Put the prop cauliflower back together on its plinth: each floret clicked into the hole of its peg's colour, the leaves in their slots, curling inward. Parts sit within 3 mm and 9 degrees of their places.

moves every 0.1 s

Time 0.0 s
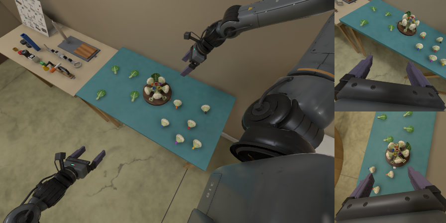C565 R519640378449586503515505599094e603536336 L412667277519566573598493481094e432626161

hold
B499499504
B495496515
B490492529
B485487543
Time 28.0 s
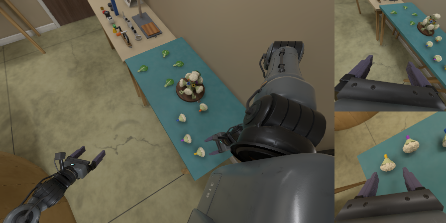C566 R562707281452587488477501597067e602589339 L416667272518566573598493482094e436626156

R497511490502494502500
R499505497
R499502501500500500500
hold
hold
hold
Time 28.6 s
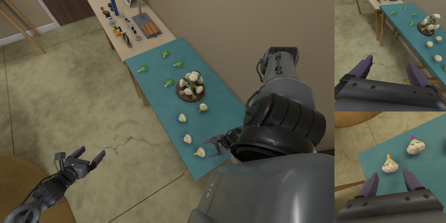C566 R561710279452587487473500596067e601594338 L416667272518566573598493482094e436626156

R497508499500500500508e495508500
R494517498
R490523498
R491525498
R492523498
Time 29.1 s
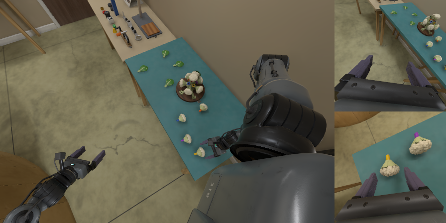C566 R558719278452587487473500596075e598602336 L416667272518566573598493482094e436626156

R493518498
R496511499
R499505500
R500501500
hold
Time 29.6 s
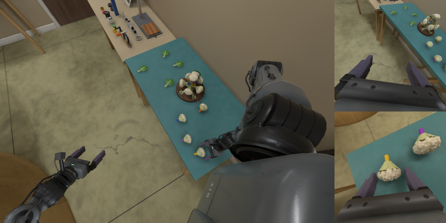C566 R556724278452587487473500596075e597606335 L416667272518566573598493482094e436626156

hold
hold
R500500500500500500475
hold
hold
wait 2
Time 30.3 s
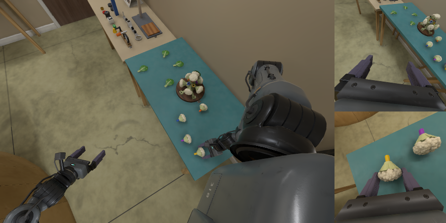C566 R556724278452587487473500596061e596607335 L416667272518566573598493482094e436626156

hold
R501498500
R501491500
R500482501499501500500
R500474504498503499500
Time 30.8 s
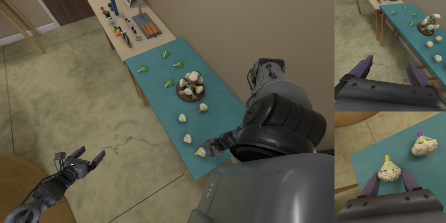C566 R556720278452587487474500597060e598603336 L416667272518566573598493482094e436626156

R500470509497505497500
R500471521493513493500
R499474533489521489500
R499478541489524488500
R499480545490524488500
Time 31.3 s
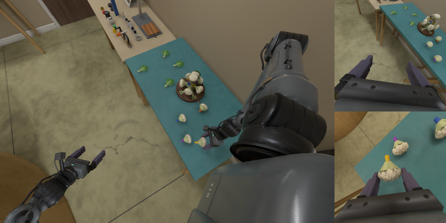C566 R556705291462591487504516599060e601581342 L416667272518566573598493482094e436626156

R499482546491523488500
R499483548492522489500
R499484548493521490500
R500485548494520490500
R499486549494520489500
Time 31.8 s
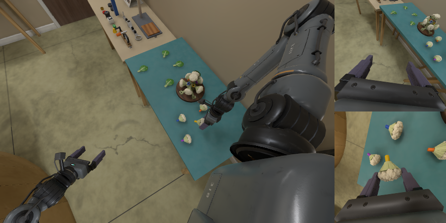C566 R555696318475596486547524585060e603561342 L416667272518566573598493482094e436626156

R499486549495521489500
R499487550496521489500
R499488549497522489500
R499489549497524489500
R498491549497525488500
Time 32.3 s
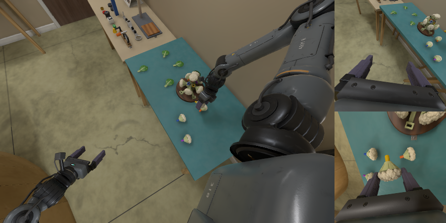C566 R555689345489598486582517555060e603559342 L416667272518566573598493482094e436626156

R498494549498526487500
R498498546500525487500
R497506538500517491500
R496513531500509495500
R496515523
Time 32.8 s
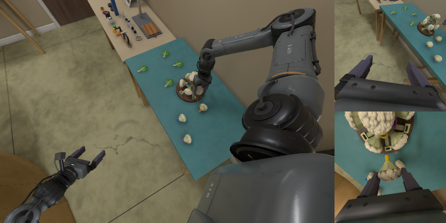C566 R554692371502599485598501520060e597574349 L416670275519566573598493481094e436628160

R497513517
R499508510
R499503504
R500501501
hold
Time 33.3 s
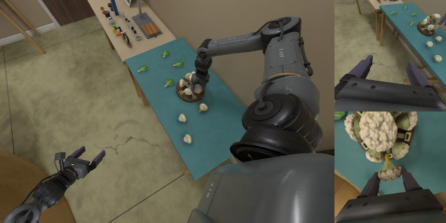C566 R552694373503599486598500521060e593576347 L416667272518566573598493482094e436626156

hold
R500500500
hold
hold
hold
R499500500
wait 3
R499501503
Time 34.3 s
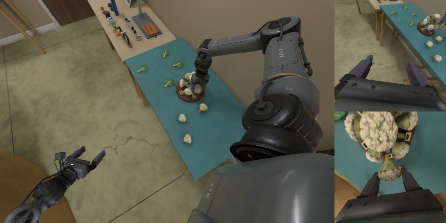C566 R552694373503599486598500521060e593577347 L416667272518566573598493482094e436626156

R498503506501500499500
R497504507
R498505507
R498505507
R499504507501501500500
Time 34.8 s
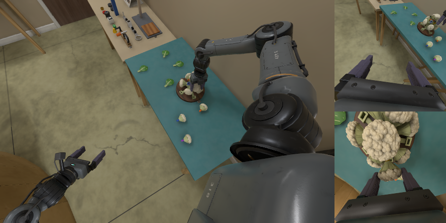C566 R551696377504599487598499520060e590580347 L416667272518566573598493482094e436626156

R498504507
R498505506500500500500
R498505506e493504502
R499504507e493502502
R498504508501500500500
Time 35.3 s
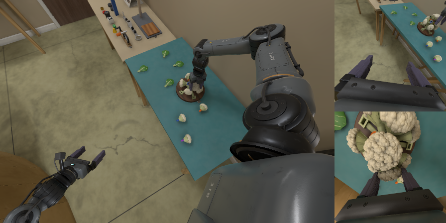C566 R550699381504599487598499520060e587583348 L416667272518566573598493482094e436626156

R498504510502500501500
R497502511503500501500
R496503513503501501500
R496503514504501501500
R496503515
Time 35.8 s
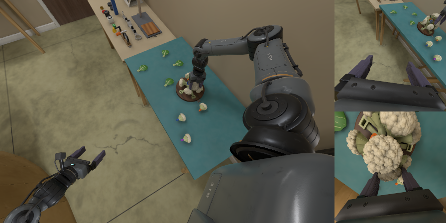C566 R550700382503599487598500521060e586584349 L416667271519566573598493482094e436626156

hold
hold
R498501508502501500500
R500500501501501500500
R500499500
hold
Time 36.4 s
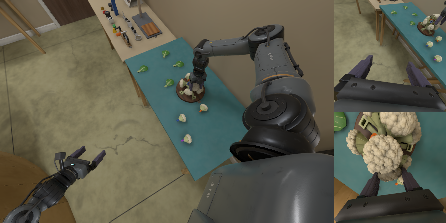C566 R551702384503599487598500520060e587586351 L416670275519566573598493481094e436628160

hold
hold
R500499501500501499510
R500499500500501499507
hold
hold
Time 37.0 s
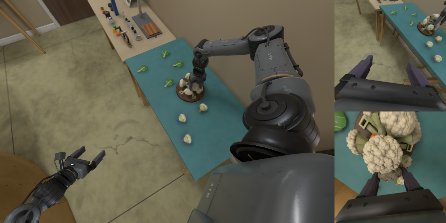C566 R550700381503599487598499520070e586584348 L416667272518566573598493482094e436626156

R500499500
R501492497500500500500
R501483493
R502477491
R502474488500499500500
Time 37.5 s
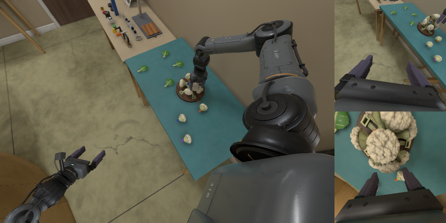C566 R550693379503599487598499520067e590578348 L416667272519566573598493482094e436626156

R501475482500494503500
R500479476499488506500
R500488468499481509500
R498497462500474512500
R497504456501471513500
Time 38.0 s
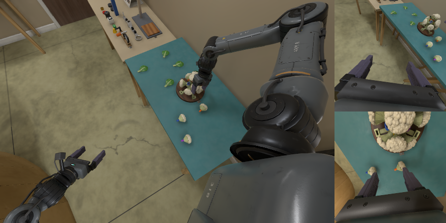C566 R551687367494599487588512547067e601567346 L416670275519566573598493481094e436628160

R496509452503472514500
R496511450503474514500
R496513450504475513500
R495514451505475512500
R495515450506476512500
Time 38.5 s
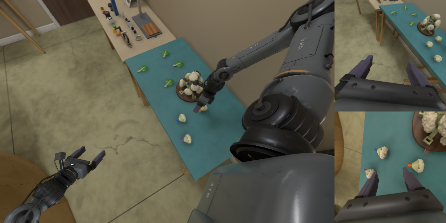C566 R548690336477596486548523585067e604559341 L416667272519566573598493482094e436626156

R495516451507476512500
R496517452508475513500
R495518454509474513500
R494519456510474513500
R493519463511476513500
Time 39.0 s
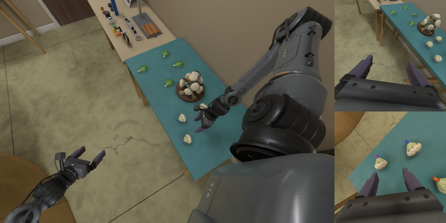C566 R545700310461591486498514599067e601570343 L416667272518566573598493482094e436626156

R493519471511479512500
R493519480508485509500
R493517489504491505500
R496511495502496502500
R498504499
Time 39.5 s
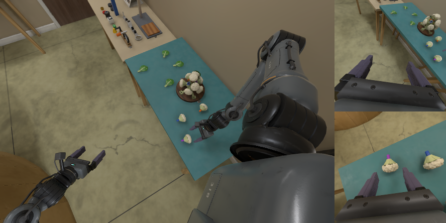C566 R542709300452587487472500596067e598584343 L416667272518566573598493482094e436626156

R500501500
hold
hold
R497508499500500500508
R494517498
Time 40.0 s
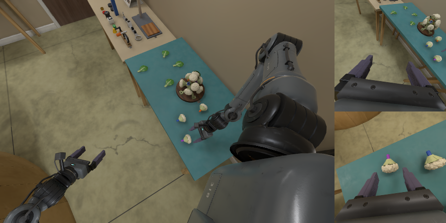C566 R541712300452587487473499596067e598586342 L416667272518566573598493482094e436626156

R491523497499499500500e489522499
R491526498
R491523499
R494519497
R497511498
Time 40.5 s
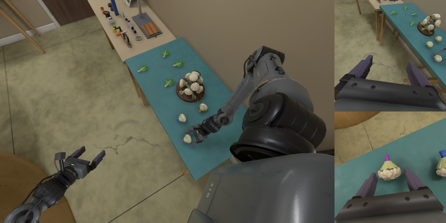C566 R537724298452586485472500596075e592598341 L416667272518566573598493482094e436626156

R499504500
R500501501
hold
hold
R500500500500500500475
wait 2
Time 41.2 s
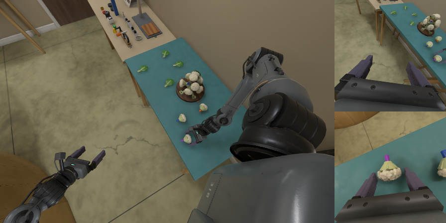C566 R537724299452587486472500596075e592599341 L416667272518566573598493482094e436626156

hold
hold
hold
R500495500
R500486500
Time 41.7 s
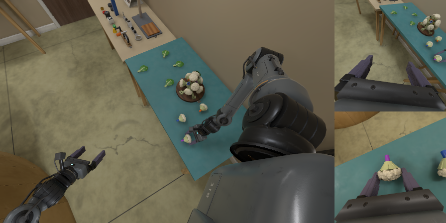C566 R537724298452587486472500596060e592598341 L416667272518566573598493482094e436626156

R501478503
R503472505500501499500
R509470514500502496500
R517471527499504492500
R522474537499505490500
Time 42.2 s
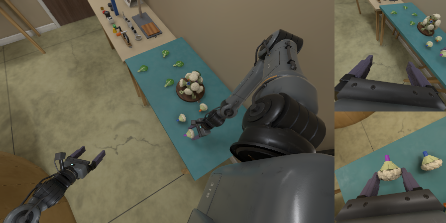C566 R541709305458590487475502597060e598582344 L416667272518566573598493482094e436626156

R524477541499505490500
R525481541500505490500
R524483542500505491500
R524484543500504492500
R524484545500504492500
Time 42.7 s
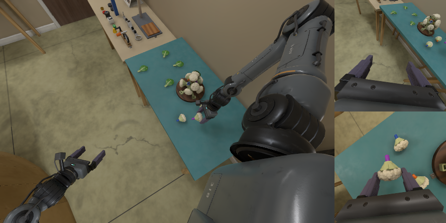C566 R554698328473596490485506599060e603562342 L416667272518566573598493482094e436626156

R524485544500504492500
R524486544501504492500e506487494
R523487545501504492500
R522488546501504493500
R522488547501504493500
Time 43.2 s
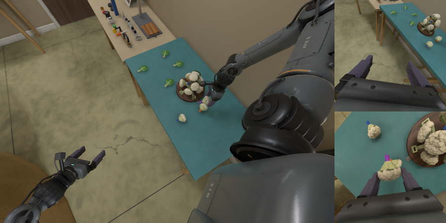C566 R567690354487599492494507600060e606554339 L416667272518566573598493482094e436626156

R521489547501504492500
R519491548502505491500
R517493548502505491500
R515496549502505490500
R512500550503506488500
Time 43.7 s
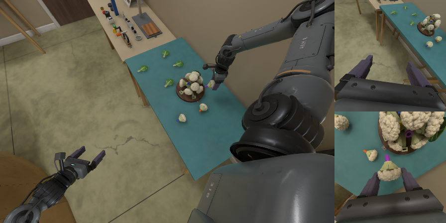C566 R578686380502600496504504600060e602559342 L416667272518566573598493482094e436626156

R502506541503506489500
R490513527502504493500
R483516515501502496500
R482515507
R486511503501500500500
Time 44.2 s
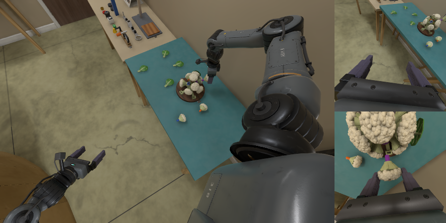C566 R573692394514599497512501599060e593576347 L416667272518566573598493482094e436626156

R493505501
R497501500
hold
hold
hold
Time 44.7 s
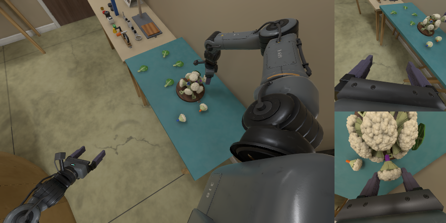C566 R571693394514599498511500599060e592578347 L416667272518566573598493482094e436626156

hold
R497503501
R494506501500500499500
R492507501
R493506501
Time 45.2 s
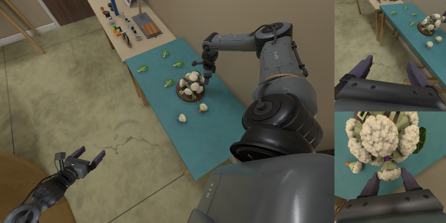C566 R568696395514599498511500599060e590581347 L416667272518566573598493482094e436626156

R493505501
R493505501
R493505501
R494505501
R494505501
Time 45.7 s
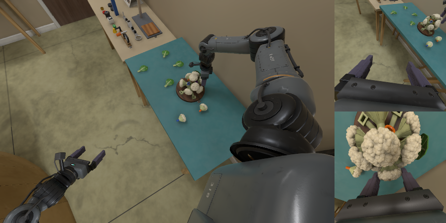C566 R565698395514599498511500599060e587584348 L416667272518566573598493482094e436626156

R493505500
R489506500500500501500
R486506499500499502500
R481508498500499504500
R476510497500499505500
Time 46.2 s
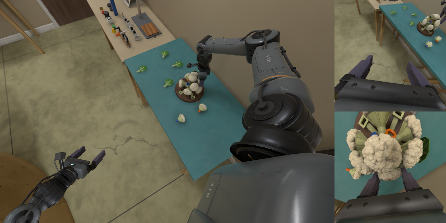C565 R561702400514599498511501599060e583589352 L415670276519566573598493482094e435628160

R474511497
R474511497
hold
hold
R487506498501500503500
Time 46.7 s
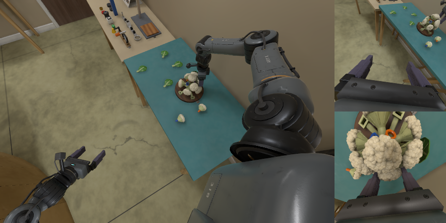C565 R561702400515599498511501599060e582590352 L415670276519566573598492482094e435628160

R498501500501500501500
R500500500
R499500501
hold
hold
R498500501500501501510
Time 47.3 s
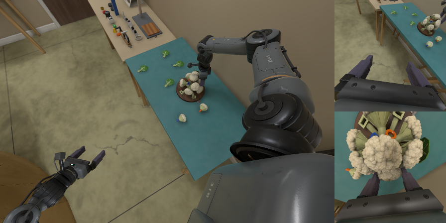C566 R563700395515599498511500599060e585586348 L416667272518566573598493482094e436626156

R499500501500501501507
hold
hold
hold
hold
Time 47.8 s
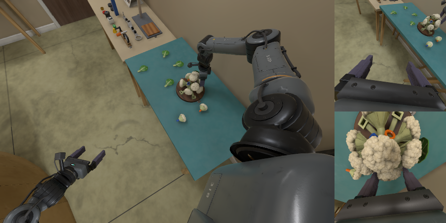C566 R563700396514599498512500599067e585587348 L416667272518566573598493482094e436626156

R501499499
R503492499
R507484499
R510477499
R510474497500499500500
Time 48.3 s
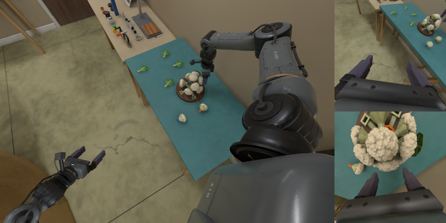C566 R566692395514599498511500599067e590581347 L416667272519566573598493482094e436626156

R508472492499497502500
R505472484497495505500
R496479470495491510500
R486489456494487515500
R480500450494487515500e518475489
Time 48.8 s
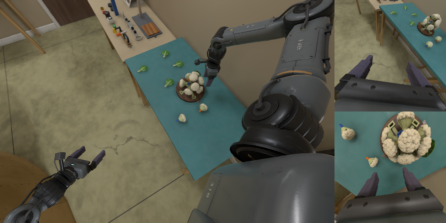C566 R565684382498600492495508600067e601565346 L416670275519566573598493481094e436628160

R477507451495488514500e512486492
R473512454496489514500
R475516457497490513500
R474521459498490513500
R473523461498490513500
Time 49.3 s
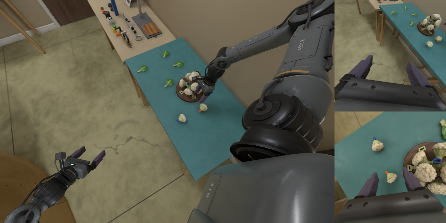C566 R550690355476596484472509595067e603560342 L416667272519566573598493482094e436626156

R472526463498490513500
R472528467499490514500
R475530472500491513500
R479529478500492512500
R484524486500495508500
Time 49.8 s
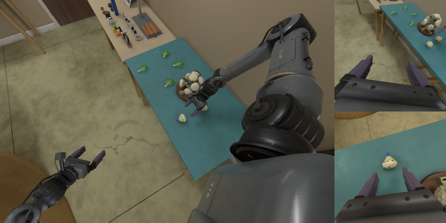C566 R536705339458588477454502589067e598574345 L416667272518566573598493482094e436626156

R491518493501498504500
R495511497501499502500
R498505499
hold
hold
hold
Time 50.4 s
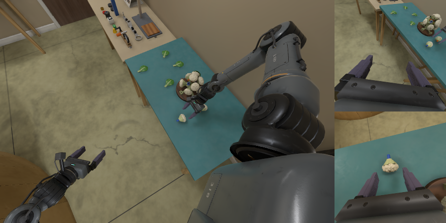C566 R534710338456587477453500588067e596580345 L416667272518566573598493482094e436626156

R497508499500500500508
R494517497
R492524495
R491526495
R492524496
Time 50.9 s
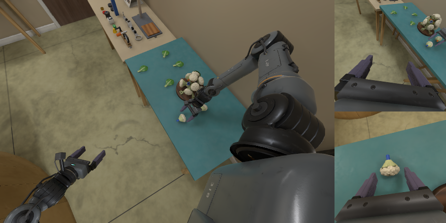C566 R531719336456587477453500588075e592589345 L416667272518566573598493482094e436626156

R494519497
R497511498
R499504500
hold
R499500500
